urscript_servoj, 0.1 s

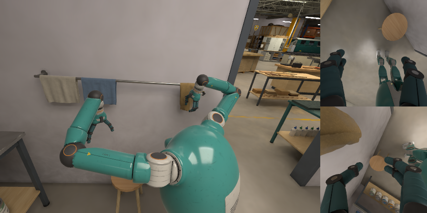R joints 128 112 -66 142 -59 103 79, 256 -318 1186, 32 -11 -94, -89 30 -34, 49, tips 0 -34 146, 12 33 146, -12 33 146. L joints 87 62 -44 94 94 -114 142, 482 242 1096, 0 0 -100, 0 -100 0, 126, tips 0 75 145, 12 -74 147, -12 -74 147. Torso joints 473. Camera -220 548 1651, 59 -68 -45, -73 -68 7
servoj([2.2361, 1.9495, -1.1519, 2.4723, -1.0239, 1.8004, 1.3787]) # right
rq_move(155) # right
set_thumb([0.000, -0.034, 0.146]) # right
set_index([0.012, 0.033, 0.146]) # right
set_middle([-0.012, 0.033, 0.146]) # right
servoj([1.5184, 1.0759, -0.7663, 1.6319, 1.6365, -1.9915, 2.4764]) # left
rq_move(0) # left
set_thumb([0.000, 0.075, 0.145]) # left
set_index([0.012, -0.074, 0.147]) # left
set_middle([-0.012, -0.074, 0.147]) # left
set_torso([0.473])

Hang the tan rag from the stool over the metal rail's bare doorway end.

halt
